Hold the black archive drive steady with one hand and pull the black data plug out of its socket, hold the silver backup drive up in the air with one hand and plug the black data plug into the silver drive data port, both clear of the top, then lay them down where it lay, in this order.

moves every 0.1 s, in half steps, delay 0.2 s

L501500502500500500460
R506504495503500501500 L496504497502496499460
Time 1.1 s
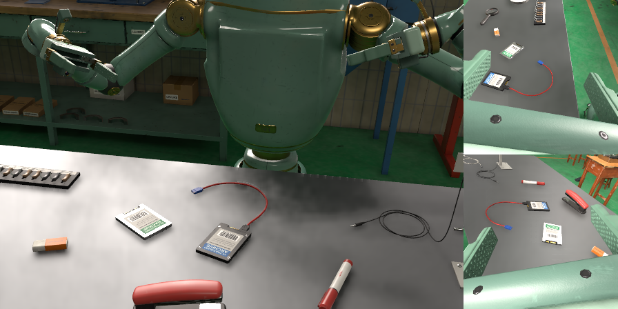C528 R425590513573519435445460427110e410624601 L559571487407536508519528594110e647597524

R517508485504500504500 L487514493503492496460
R532518470509500509500 L477528485508484494460
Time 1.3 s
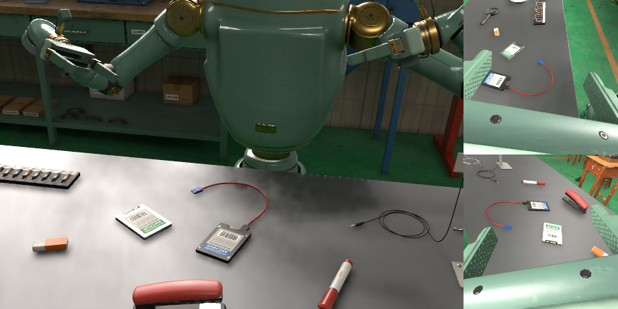C528 R425590513573519435445460427110e410624601 L559571487407536508519528594092e647597524

R546528457514500511500 L469540478511476490460
R555534450517502512500 L462546474512472487488
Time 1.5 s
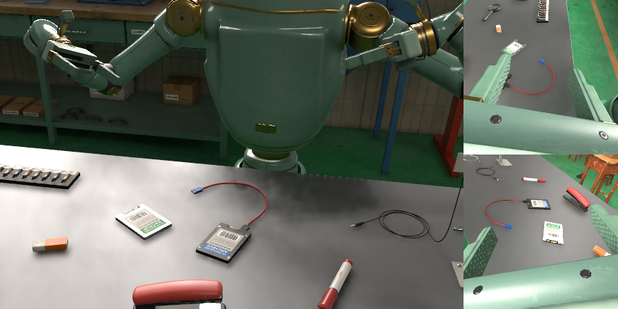C528 R427591511573521435446460426110e410623600 L557572486407537506517527595068e647597524

R556536447518502513500 L462548474512472487500
R556534447518502513500e493486450 L462550474513470489500
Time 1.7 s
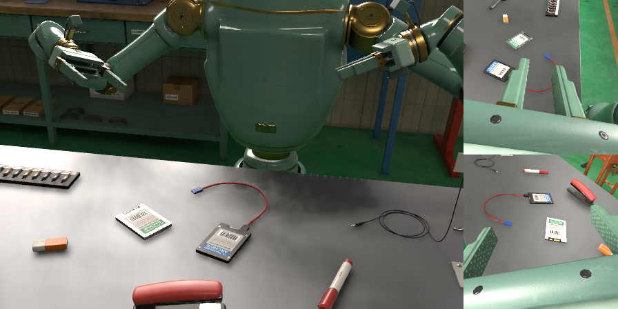C528 R433595505572529437448463423110e409622597 L553578482409542497507521597026e647598524

R556534447518502513500e497488441 L462550474513470489500
R556534447518502513500e500488437 L462550474512470487500
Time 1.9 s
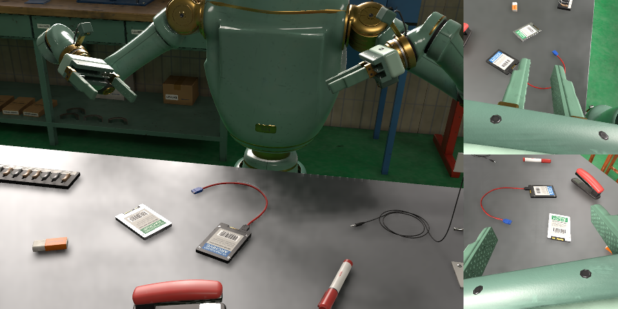C528 R440600498570538439449466421110e407620593 L548584479412546490497516599026e645598522

R555534448518502513500e504486433 L462550472512470487500
R555534448518502513500e512488429 L462550474513470487500
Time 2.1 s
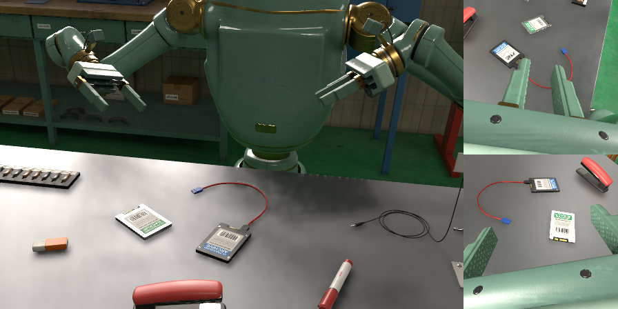C528 R444603494568543441450468419110e407619587 L545588477414549484489513599026e643600521

R556534447518502513500e518488424 L463548476513470487500
R556534447518502513500e524488423 L463548476512470487500
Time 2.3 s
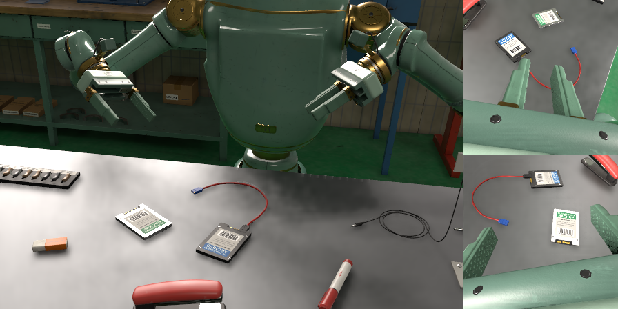C528 R452608486565553445452473417110e407617579 L540595473420556476476508597026e640601518

R555534448518502513500e529486423 L463550476512470487500
R555532448518500513500e535484422 L463550476512470487500
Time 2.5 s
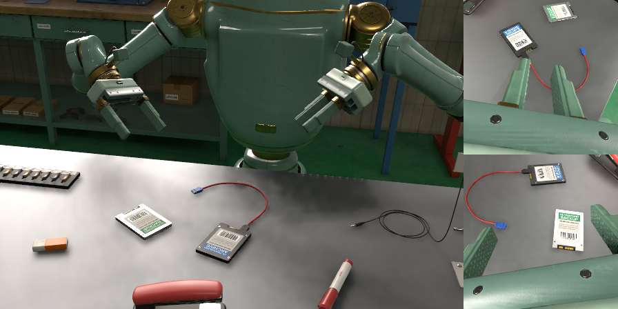C528 R458612480562560449453477415110e409616571 L535601470426561470466504594026e635601514

R556532447518500513500e541482421 L465550475512470487500
R556534447519502515500e546480426 L466550477513470489500
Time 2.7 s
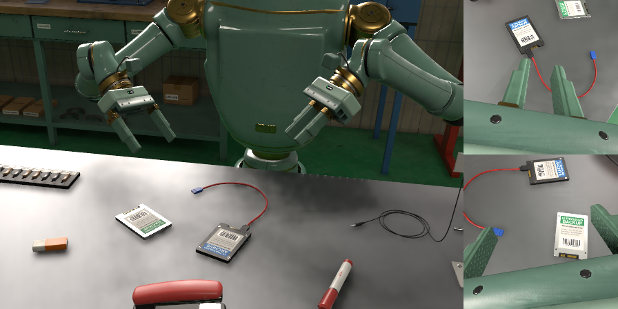C528 R464616474559566453453480414110e412615562 L531606468433566465456502590026e630602511

R555534448519502515500e551478428 L464548478514470488500
R555532448516502514500 L464550478513468487500
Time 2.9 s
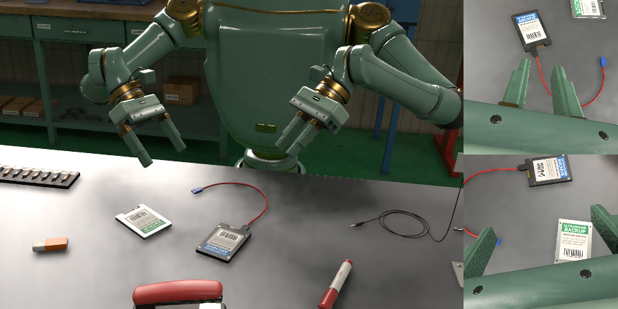C528 R470619468555572459454485412110e417613554 L527612465440570461446500584026e625603508

R554532451516502514500 L464550478512470487500e445480470
R553532454515502513500 L464550478512470487500e445466467
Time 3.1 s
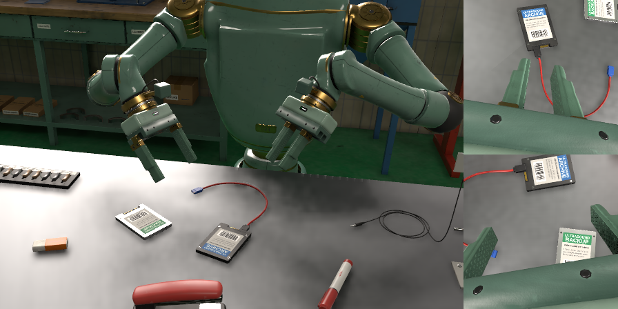C528 R476623462551578464455489412110e422610545 L523617462448575459437498577026e618604505

R547532456514502511500 L467546479512470487500e440464470
R544534458514502511500 L465546479513470487500e436466474
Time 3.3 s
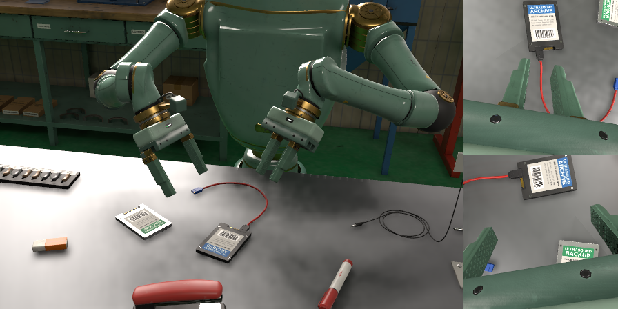C528 R482627457547583469455492411110e429607538 L519623459456579457428497569026e612602501

R541534462513500512500 L465546479512472487500e431466479
R536528469509500509500 L472538485511476490500e441470485
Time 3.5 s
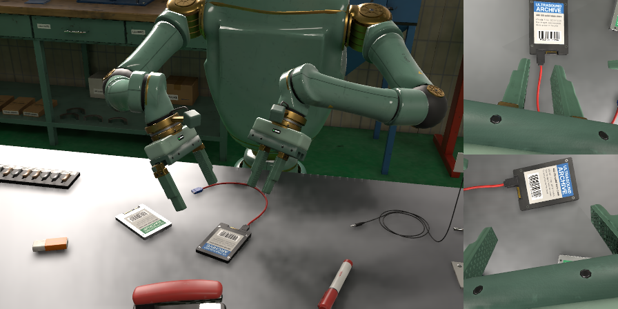C528 R486630453544585473455495411110e436605532 L516628458463582457422498563026e605599498

R526518476508502507500 L481526489507482492500e454474489
R516510487 L488514495503490496500e472482494
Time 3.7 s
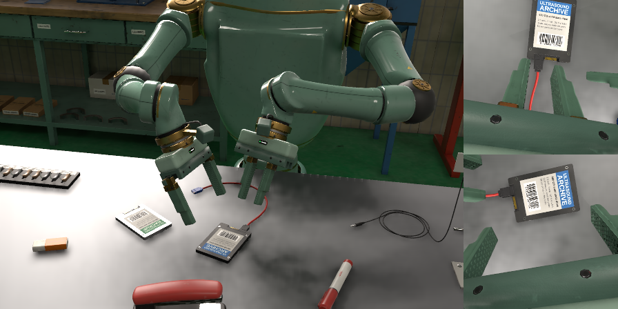C528 R492635447540589479455499411110e444601527 L511634455473586458415499552026e598595496

R507502496 L495504498502496499500
hold
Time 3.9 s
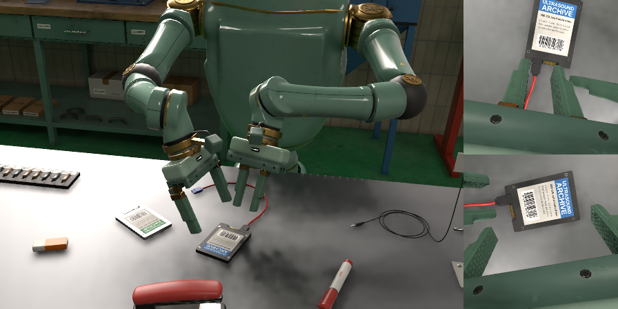C528 R494637445538591481454500411110e450599524 L510637453478588458412500547026e593592495

hold
hold
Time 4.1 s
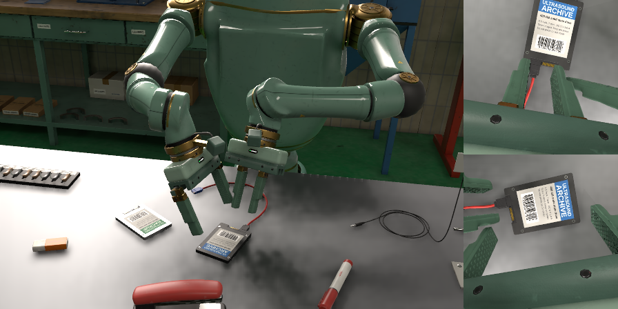C528 R494637445538591481454500411110e451598524 L509637453479588458411500546026e591591494

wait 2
L501498502
hold
L501498502
hold
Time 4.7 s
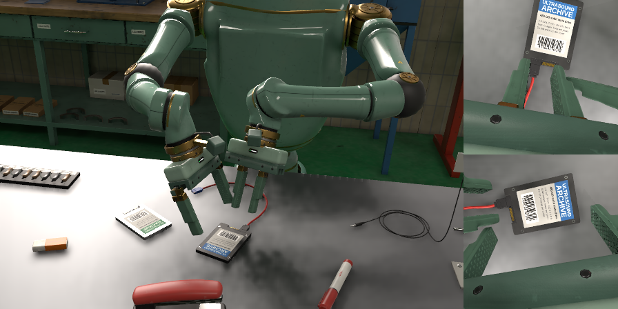C528 R494637445538591481454500411110e451598524 L509637453479588459411500546026e591591494

hold
R502508499 L503508501
R502520499 L503520501e504502500
R502532499 L504532500498500501500e504500500
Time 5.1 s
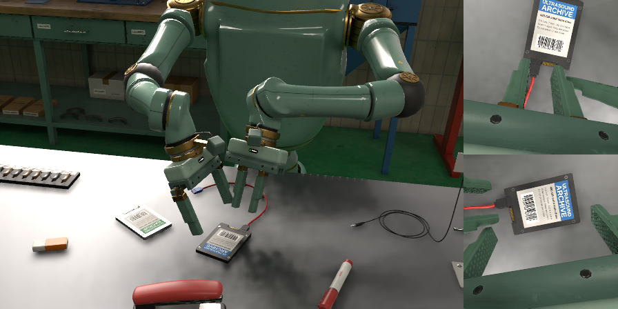C528 R494637445538591481454500411110e451598524 L509637453479588459411500546026e591591494

R500540500500502500500e504508503 L504536500e505502497
R500536500 L504532503e503504501
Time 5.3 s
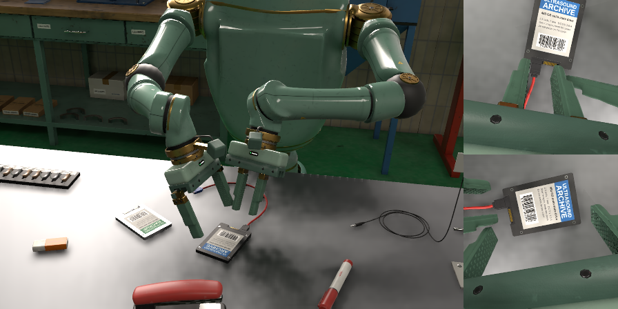C528 R495639445538591481454500411110e452599524 L510639453479588459411500546026e592591494

R498528501 L501524502e500504500
R501516502 L501516502e498502501
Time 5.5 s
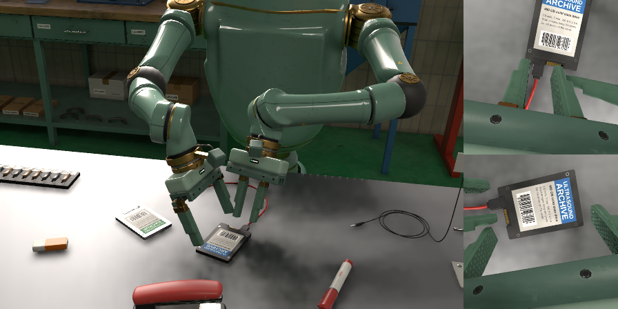C528 R495644444538591481454500411110e452600524 L510644453478588458411500546026e592592494

R500508500 L501508502
R500502500 L501502502
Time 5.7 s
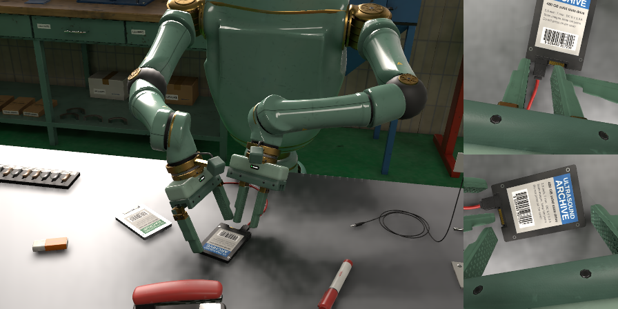C528 R495648444538591481454500411110e453602524 L510647453478588458411500546026e592592494

hold
hold
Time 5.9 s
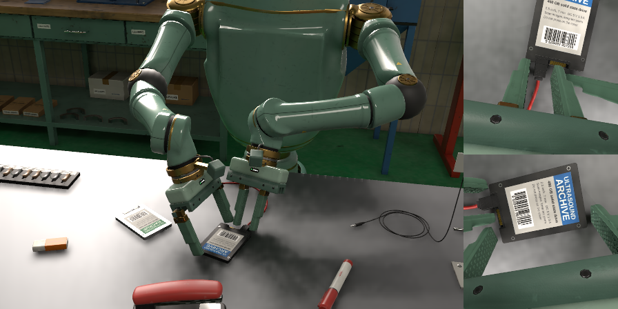C528 R495649444538591480454500411110e453602524 L510648453478588458411500546026e592592495

hold
R501498502500500500460 L501498502500500500474
